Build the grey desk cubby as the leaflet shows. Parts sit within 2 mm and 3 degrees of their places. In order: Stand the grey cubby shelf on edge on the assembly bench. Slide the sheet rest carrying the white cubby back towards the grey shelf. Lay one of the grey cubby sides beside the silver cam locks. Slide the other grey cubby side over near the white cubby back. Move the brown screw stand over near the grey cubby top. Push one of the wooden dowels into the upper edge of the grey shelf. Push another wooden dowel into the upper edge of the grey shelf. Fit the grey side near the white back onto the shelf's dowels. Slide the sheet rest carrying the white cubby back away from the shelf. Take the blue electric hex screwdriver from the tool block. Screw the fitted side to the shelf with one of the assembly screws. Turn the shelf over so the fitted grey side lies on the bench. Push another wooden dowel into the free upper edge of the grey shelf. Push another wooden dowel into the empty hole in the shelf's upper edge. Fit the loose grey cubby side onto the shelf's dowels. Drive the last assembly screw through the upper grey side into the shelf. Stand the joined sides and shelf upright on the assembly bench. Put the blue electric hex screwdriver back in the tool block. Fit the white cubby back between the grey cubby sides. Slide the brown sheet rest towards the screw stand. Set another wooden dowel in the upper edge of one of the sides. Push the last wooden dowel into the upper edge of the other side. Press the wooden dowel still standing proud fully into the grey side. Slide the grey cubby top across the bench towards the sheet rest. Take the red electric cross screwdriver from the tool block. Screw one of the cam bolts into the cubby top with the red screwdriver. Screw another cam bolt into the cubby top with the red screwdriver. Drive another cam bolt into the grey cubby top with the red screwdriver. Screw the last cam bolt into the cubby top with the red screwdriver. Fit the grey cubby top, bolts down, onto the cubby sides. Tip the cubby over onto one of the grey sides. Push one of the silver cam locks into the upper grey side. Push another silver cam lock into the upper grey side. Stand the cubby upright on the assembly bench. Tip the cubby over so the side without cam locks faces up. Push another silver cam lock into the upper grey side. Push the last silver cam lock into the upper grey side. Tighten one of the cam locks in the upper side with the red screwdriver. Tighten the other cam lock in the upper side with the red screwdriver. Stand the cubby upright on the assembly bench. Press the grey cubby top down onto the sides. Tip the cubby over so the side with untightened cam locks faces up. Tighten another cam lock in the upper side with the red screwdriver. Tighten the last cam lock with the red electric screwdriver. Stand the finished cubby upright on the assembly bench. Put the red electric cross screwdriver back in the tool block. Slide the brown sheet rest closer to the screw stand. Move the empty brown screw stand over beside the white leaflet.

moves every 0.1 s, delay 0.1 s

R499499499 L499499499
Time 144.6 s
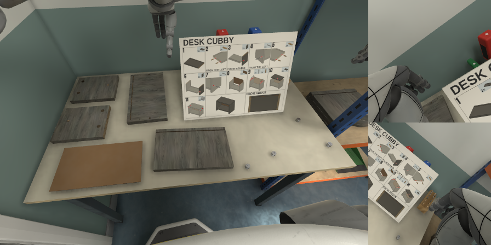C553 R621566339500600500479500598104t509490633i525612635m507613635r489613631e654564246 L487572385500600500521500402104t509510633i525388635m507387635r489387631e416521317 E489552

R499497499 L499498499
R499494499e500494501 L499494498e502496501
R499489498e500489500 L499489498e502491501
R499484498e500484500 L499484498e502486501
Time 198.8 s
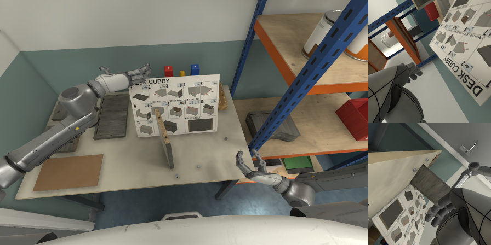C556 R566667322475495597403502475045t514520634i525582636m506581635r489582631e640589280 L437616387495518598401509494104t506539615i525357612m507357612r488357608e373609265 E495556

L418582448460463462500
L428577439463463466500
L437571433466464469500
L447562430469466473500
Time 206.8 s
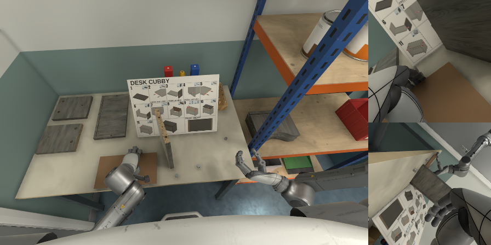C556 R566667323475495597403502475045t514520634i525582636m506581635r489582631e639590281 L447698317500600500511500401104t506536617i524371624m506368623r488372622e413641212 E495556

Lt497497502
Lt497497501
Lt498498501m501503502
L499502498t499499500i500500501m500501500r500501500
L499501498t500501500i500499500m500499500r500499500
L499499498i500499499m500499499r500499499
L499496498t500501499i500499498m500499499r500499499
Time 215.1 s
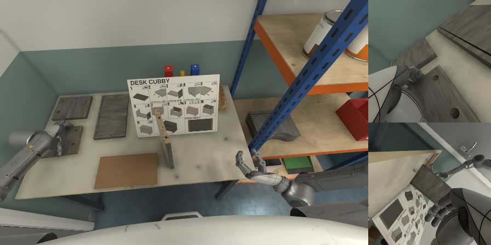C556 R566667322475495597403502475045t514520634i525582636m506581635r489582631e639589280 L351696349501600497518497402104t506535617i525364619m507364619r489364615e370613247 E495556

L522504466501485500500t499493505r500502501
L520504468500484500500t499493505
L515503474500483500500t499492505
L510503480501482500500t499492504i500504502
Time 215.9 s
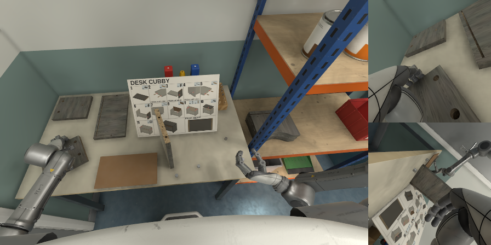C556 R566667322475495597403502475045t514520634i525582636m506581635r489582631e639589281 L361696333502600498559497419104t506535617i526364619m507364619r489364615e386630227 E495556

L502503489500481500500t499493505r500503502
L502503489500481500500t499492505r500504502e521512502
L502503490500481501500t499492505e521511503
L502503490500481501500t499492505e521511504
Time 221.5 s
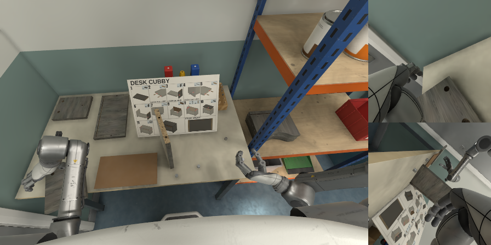C556 R566667322475495597403502475045t514520634i525582636m506581635r489582631e639589281 L366683303503600501590497543104t506539615i525358612m507357612r488356608e419644232 E495556

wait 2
L499500499
hold
Lt500499500i500501501
Lt500494506i500507509m500504505r501502502
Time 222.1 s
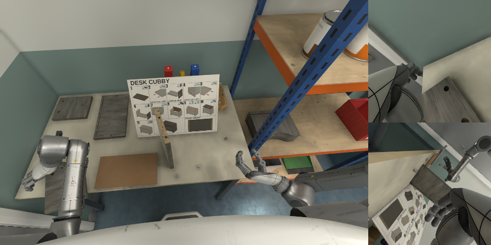C556 R566667322475495597403502475045t514520634i525582636m506581635r489582631e639589281 L366683304503600501590497543104t506539615i525358612m507357612r488356608e419644232 E495556

Lt501485512i500513514m500512512r501508508
Lt502477516i500526520m500521518r500517516
Lt502478512i500526515m500522516r500526520
Lt502485507i500517509m500516510r500519514
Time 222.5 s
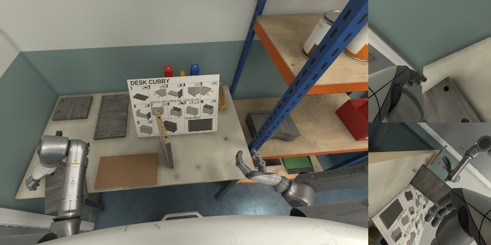C556 R566667322475495597403502475045t514520634i525582636m506581635r489582631e639589281 L366683304503600501590497543104t507521629i525375630m507372627r489368620e419644232 E495556

Lm500511506r500511507
Lr500506503
Lm500503501
L498498497500502502500t501496501i500505501m500505500r500506501
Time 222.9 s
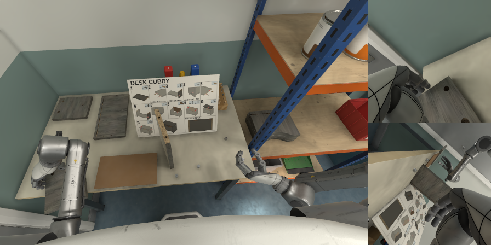C556 R566667322475495597403502475045t514520634i525582636m506581635r489582631e639589281 L366683304503600501590497543104t509511633i525387635m507387636r489385631e419644232 E495556

L496496492499507504500t501493501i500508501m500507500r500508500
L494494488499512507500t502490501i500511501m500510500r500510500
L492492484499515509500t502490500i500510500m500511500r500511500
L491491483498516510500t502490500i500510500m500511500r500511500
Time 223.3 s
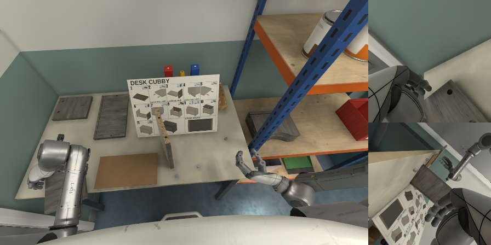C556 R566667322475495597403502475045t514520634i525582636m506581635r489582631e639589281 L364681300496600500595504532089t510502634i525398636m506396636r489395631e417644227 E495556

L491492483498517510500t502490500i500509500m500511500r500511500
L491492483498517510500t502490500i500510500m500511500r500511500
L491492483498517510500t502490500i500510500m500511500r500511500e482486460
L491492483498517510500t502490500i500510500m500510500r500510500
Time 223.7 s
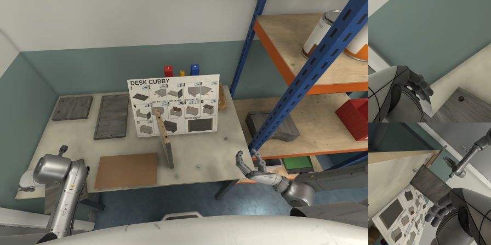C556 R566667322475495597403502475045t514520634i525582636m506581635r489582631e639590281 L360678294481598499598519508063t512489634i525410636m506410636r489409631e412641212 E495556

L490492482498517510500t501497500i500504500m500505500r500505500
L491492482499517510500t500497500i500503500m500504500r500503500
L491492482499517510500t500501500i500502500m500501500
L492493483497517510500t500494499i500505499m500502499
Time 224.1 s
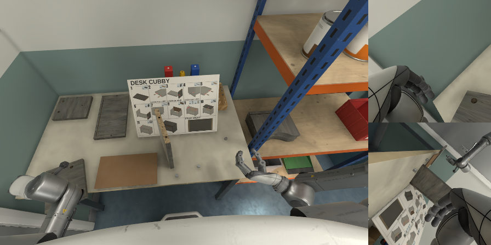C556 R566667323475495597403502475045t514520634i525582636m506581635r489582631e639590281 L356674287467594503593533484049t513483634i525417636m506418636r489417631e406634196 E495556

L494495483495516510500t500499500i500501500m500501500e482476470
L498497484493515511500t500498500i500501500m500501500e483478476
L502499486491514511500i500498500m500499500
L504502489489512510500
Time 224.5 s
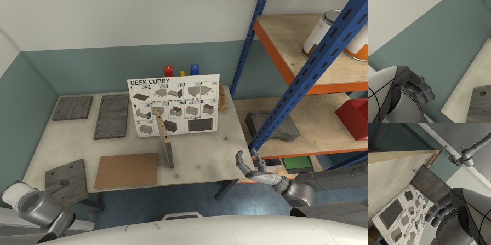C556 R566667323475495597403502475045t514520634i525582636m506581635r489582631e639589281 L354672281454589503581544460045t513481634i525419636m506419635r489417631e399624183 E495556

L507504490487510510500
L509505490486509510500
L509505490485509510500
L509505490485509510500
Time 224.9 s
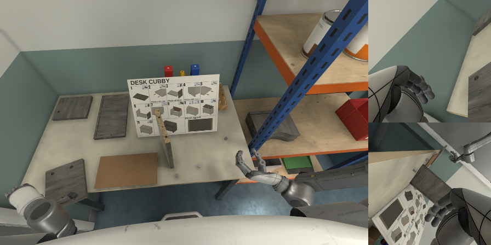C556 R566667323475495597403502475045t514520634i525582636m506581635r489582631e639589281 L357673277441581495567545441046t514480634i525418635m506418635r489417631e396620180 E495556

L509506490486509510500
L509506490486509510500e493494500
L509506490486509510500e492494500
L509505490486509510500
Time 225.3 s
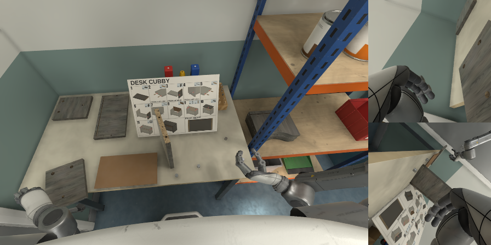C556 R566667323475495597403502475045t514520634i525582636m506581635r489582631e639590281 L360676273429569488551540424046t514480634i525418635m506418635r489417631e394618180 E495556

L509506489485509510500
L509506489485509510500
L509506489485509510500
L509506489486509510500
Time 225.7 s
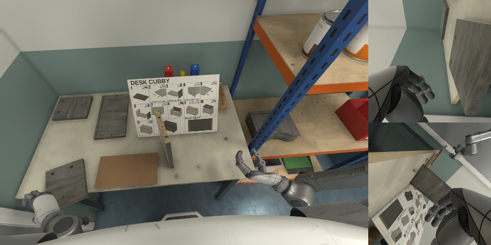C556 R566667323475495597403502475045t514520634i525582636m506581635r489582631e639590281 L364677269418555485535528411046t514480634i525418635m506418635r489417631e392617179 E495556

L509506489486509510500
L509506489486509510500
L509506489486509510500
L508507489485509510500
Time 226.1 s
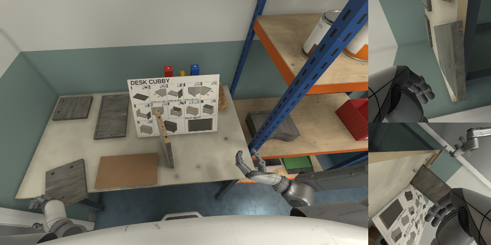C556 R566667323475495597403502475045t514520634i525582636m506581635r489582631e639590281 L367679265409538487520513403046t514480634i525418635m506418635r489417631e391616179 E495556

L508506489485509510500e494497501
L508506489486509510500e494496501
L508506488486509510500
L508506488485509510500
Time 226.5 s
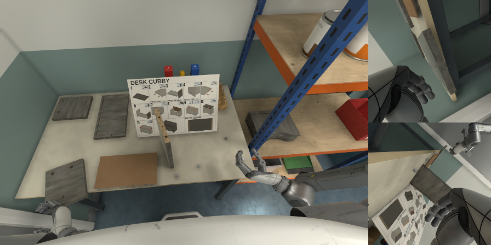C556 R566667323475495597403502475045t514520634i525582636m506581635r489582631e639590281 L371681261403522493506494400046t514480634i525418635m506418635r489417631e389614179 E495556

L508506488485509510500
L508506488486509510500
L508506488486509510500
L507506488486508510500
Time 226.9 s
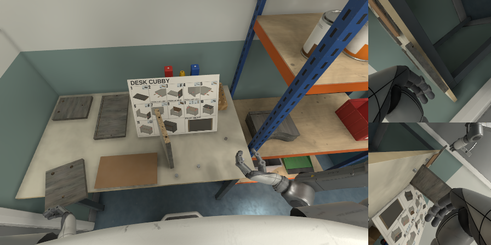C556 R566667323475495597403502475045t514520634i525582636m506581635r489582631e639590281 L374683256400507503495473404046t514480634i525418635m506418635r489417631e388613179 E495556

L507506488486509510500
L507506490486509510500
L506506492486510510500
L505506495486510509500
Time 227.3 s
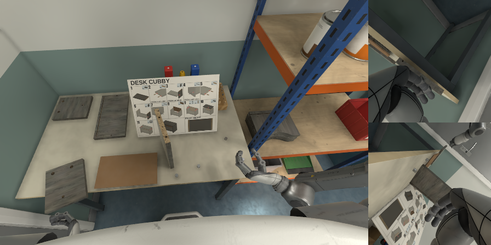C556 R566667323475495597403502475045t514520634i525582636m506581635r489582631e639590282 L377685253401494516488453412046t514480634i525418635m506418635r489417631e388612178 E495556

L503506498486511509500
L502506501487512509500
L501506503487512509500
L501507504487512509500
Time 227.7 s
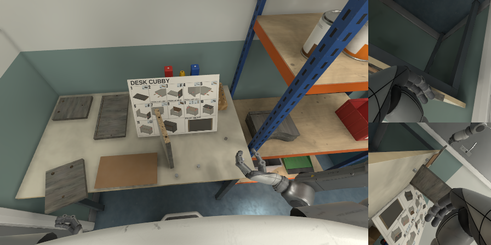C556 R566667323475495597403502475045t514520634i525582636m506581635r489582631e639590282 L379688253407486534483435426046t514480634i525418635m506418635r489417631e385611180 E495556

L500506504487512509500
L500506503487513509500e487495509
L501506504487513508500e487494510
L500505504488512508500
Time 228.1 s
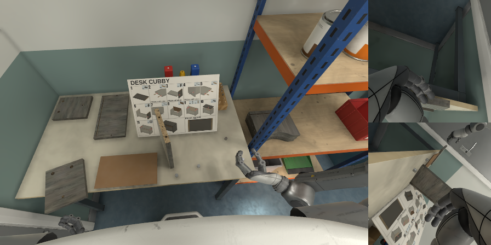C556 R566667323475495597403502475045t514520634i525582636m506581635r489582631e639589282 L380690256417483553480420443046t514480634i525418635m506418635r489417631e381609182 E495556

L500505504488512509500
L501505504487512509500
L501505504487512509500
L500505504487512509500
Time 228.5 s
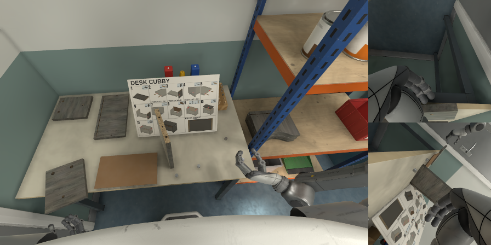C556 R566667323475495597403502475045t514520634i525582636m506581635r489582631e639590281 L381693258430484569483409462046t514480634i525418635m506418635r489417631e377607186 E495556

L500505504487512509500
L500505505487512508500
L500504505487513508500
L500504504488512508500
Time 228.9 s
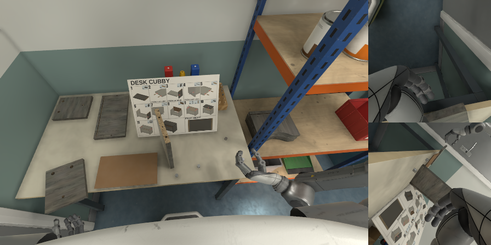C556 R566667323475495597403502475045t514520634i525582636m506581635r489582631e639590282 L381695261445491583490402482046t514480634i525418635m506418635r489417631e373604188 E495556

L500503503490510507500
L500503503492508506500
L500502503494506505500
L500501502496504503500
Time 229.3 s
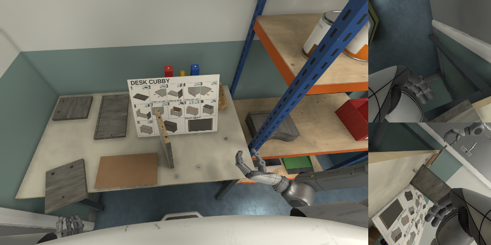C556 R566667323475495597403502475045t514520634i525582636m506581635r489582631e639590281 L382697263458498591498400497046t514480634i525418635m506418635r489417631e369602191 E495556

hold
hold
hold
L496499510500499500500
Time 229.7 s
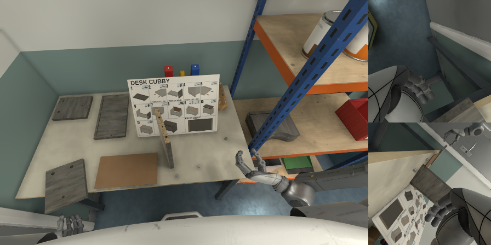C556 R566667323475495597403502475045t514520634i525582636m506581635r489582631e639590281 L382697264460500592500400500046t514480634i525418635m506418635r489417631e369601192 E495556

L491499521
L488499528
L488499527
L490499523e494501515
